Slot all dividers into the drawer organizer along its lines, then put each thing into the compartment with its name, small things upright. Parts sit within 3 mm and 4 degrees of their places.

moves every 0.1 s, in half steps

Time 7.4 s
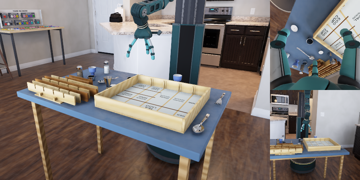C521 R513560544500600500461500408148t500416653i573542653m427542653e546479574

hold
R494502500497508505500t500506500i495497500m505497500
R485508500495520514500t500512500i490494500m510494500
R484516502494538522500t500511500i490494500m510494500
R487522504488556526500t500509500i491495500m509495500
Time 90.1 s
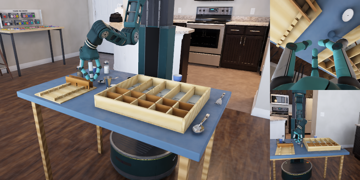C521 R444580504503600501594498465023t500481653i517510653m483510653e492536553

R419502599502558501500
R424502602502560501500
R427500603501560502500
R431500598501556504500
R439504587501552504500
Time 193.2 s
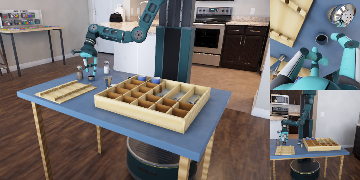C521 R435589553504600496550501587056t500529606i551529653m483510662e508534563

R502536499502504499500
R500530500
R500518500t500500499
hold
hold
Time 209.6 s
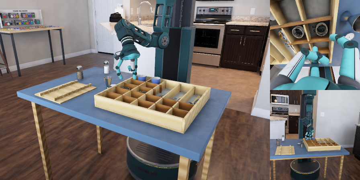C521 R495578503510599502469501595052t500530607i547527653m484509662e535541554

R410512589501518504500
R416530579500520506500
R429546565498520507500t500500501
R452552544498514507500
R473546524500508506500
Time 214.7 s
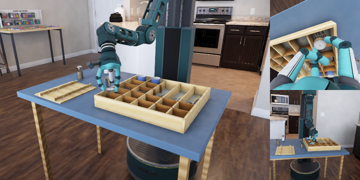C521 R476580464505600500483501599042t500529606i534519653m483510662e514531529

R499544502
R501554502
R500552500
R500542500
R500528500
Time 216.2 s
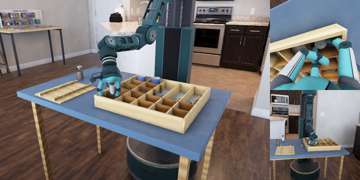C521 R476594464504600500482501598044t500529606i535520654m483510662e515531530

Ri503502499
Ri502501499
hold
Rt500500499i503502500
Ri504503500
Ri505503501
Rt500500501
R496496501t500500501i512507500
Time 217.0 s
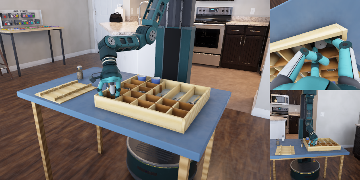C521 R476594464504600500482501598044t500530606i535520653m483510662e515531530

R496478501i516509499
R496456501i516510499
R496442501i517510498
R497442503
R500464500i496498500
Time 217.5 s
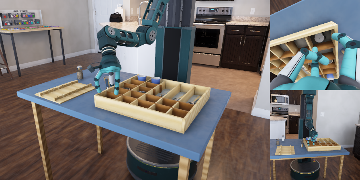C521 R475583465504600500482501598058t500530607i553531652m483510662e515531530

Ri489494501
Ri488493501
R500500500
Rt500500501m499500500
Rt500491516i503502501m491505501
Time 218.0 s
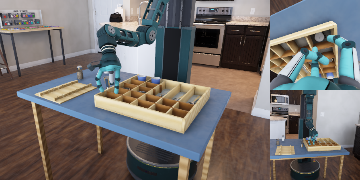C521 R476582464505600500482501598048t500529608i541524653m483510662e515531530

Rt500460541i514508502m473516500
Rt500418547i525515501m456525495
Rt500404527i527515498m454527489
Rt500434506
Rt500463494m483510493
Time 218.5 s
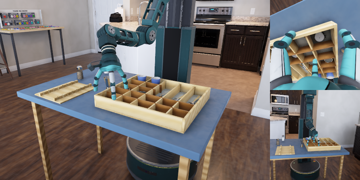C521 R476582464505600500482501598140t500426656i571541653m431540654e515531530

Ri503502499
hold
Rt500497499
R495500504500502500500t500508500i496498500m503498500
R476498517500512500500t500515500i491495500m508496500
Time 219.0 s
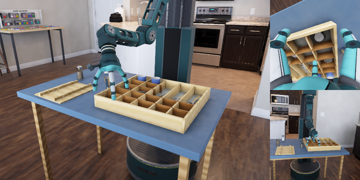C521 R475582465505600500483501599144t500421653i570540653m430541653e515531530

R454494537501522498500t500512500i490494500m509495500
R434486562503532497500t500507499i490494499m509495499
R418480581503538497500t500504500i490494500m509495500
R415478592503542495500t500504500i490494500m509495500
R417478598503544497500t500505500i489494500m510494500
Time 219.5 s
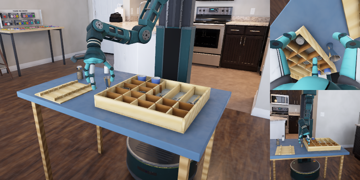C521 R456578484508600500516499599112t500434653i554531652m444532653e509531536

R422480602504546499500t500506500i490494500m509495500
R427484605504546499500t500507500i490494500m509495500
R432490608504546499500t500508500i489494500m510494500
R435492611504546501500t500508500i490494500m510494500
R438494615505544503500t500509500i490494500m510494500
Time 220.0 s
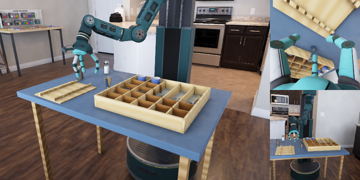C521 R437574513509600499556496583081t500445653i538522652m459524653e504531546

R443494615505544505500t500508500i490494500m510494500
R447494616505544505500t500510500i495497500m511494500
R449494618504546505500t500512500i496497500m505497500
R452494619504546505500t500512500i497498500m505497500
R454494619504544505500t500509500i499499500
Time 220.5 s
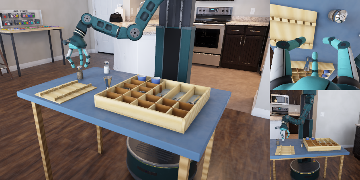C521 R423573544504600499585497553054t500462653i529517652m470517653e500530556

R457492614504542507500t500509498i486492496m516491495
R464494601504538507500t500503500i499499500m501499500
R475504573502528506500t500502500
R484512546501518504500
R493510521
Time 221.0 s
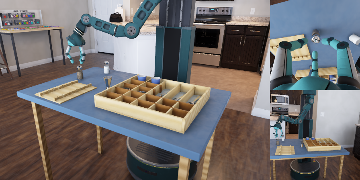C521 R416574565500600499596500529047t500468652i527516652m473516653e497528564

hold
hold
hold
hold
R502514501
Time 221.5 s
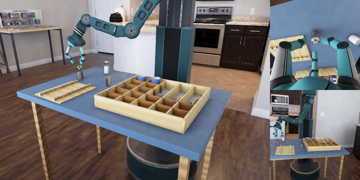C521 R416574565500600500596500529048t500468652i528516652m472516653e497528564

R504528501502500499500
R504538501
R502538499
R502532499
R502524499
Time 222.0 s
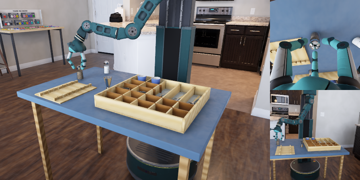C521 R416583565500600501596500529048t500468652i528516652m472516653e499529564

R500514500
R500506500
hold
hold
Rt500504500i496498500m505497499
hold
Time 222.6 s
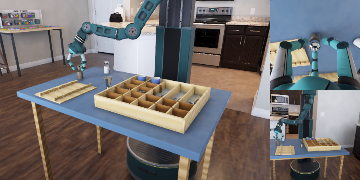C521 R416584565500600501596500529044t500470652i526515652m474515652e499529564

Rt500504500i496498500m505497500
Rt500504500i496498500m504498500
Rt500504500i496498500m504498500
Rt500504500i496498500m504497500
Rt500504500i496498500m504498500
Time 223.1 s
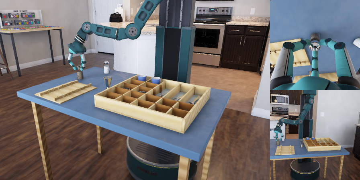C521 R416584565500600501596500529032t500475652i521512653m480511653e499529564

Rt500499500i499500500m504498500
Rt500502499i496498498m503498498
Rt500508497i490494495m509495495
Rt500513495i484491492m514492492
Rt500514495i484490492m515491492
R500488500
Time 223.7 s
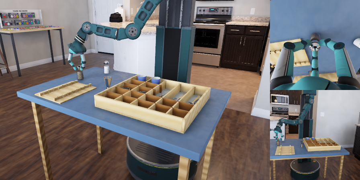C521 R417584565500600501596500529028t500477652i520511652m482510652e499529564

R501470498
R507462481500494500500
R522466450501484498500
R537474417501474496500
R549478393500466494500
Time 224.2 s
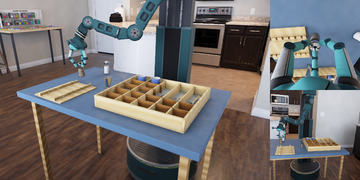C521 R422576553502600501591498542028t500477652i520511652m482510652e501531560

R558482380500460494500
R560484378501458496500
R562484379499458496500
R563480381499460496500
R566480384497460497500
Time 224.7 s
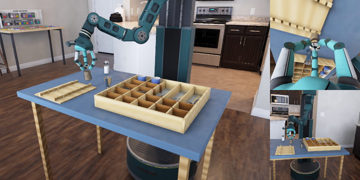C521 R438571521504600503569495572028t500477652i520511652m482510652e508533550

R568480386497460497500
R573480387497460497500
R577480389498460499500
R582482392498458499500
R588486397499460496500
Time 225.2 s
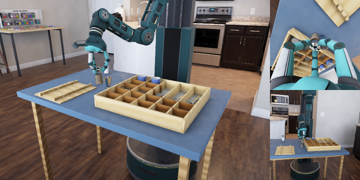C521 R459567491504600504537495593028t500477652i520511652m482510652e513534541

R591488400499460496500
R594492404497460497500
R597494407498460499500
R602496410498460499500
R604498411498462499500
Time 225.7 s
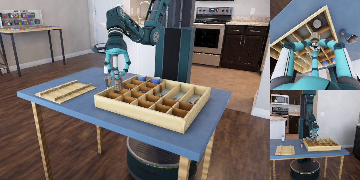C521 R485565466504600505501495600028t500477652i520511652m482510652e519533530

R605500413498462499500
R605500415496462499500
R606498417494462502500
R604496417494464502500t500513494i485490492m514492493
R601498422494464502500i485490492
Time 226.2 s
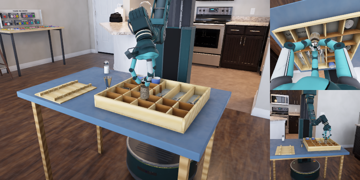C521 R513565444502600503467498594028t500477652i520511652m482510652e527529519

R586502437494470502500i485490492
R564510455494478502500i485490492
R537512475496488501500i485490492
R514506490i485490492
R502500499i485490492
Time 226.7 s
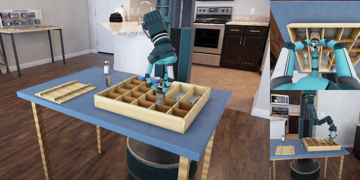C521 R525567435500600500454500589028t500477652i520511652m482510652e532527513

Ri485489492
Ri485489492
Ri485489492
R500502500i485489492
R501514502i485489492
R499530502500498500500i485489492
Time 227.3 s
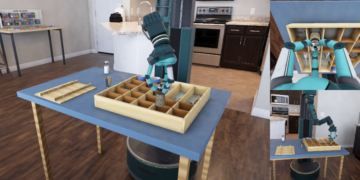C521 R525569435500600500454500589028t500477652i520511652m482510652e532527513

R499544502i485489492
R500552500i485489492
R501546502i485489492
R500534500i485489492
R500524500i485489492
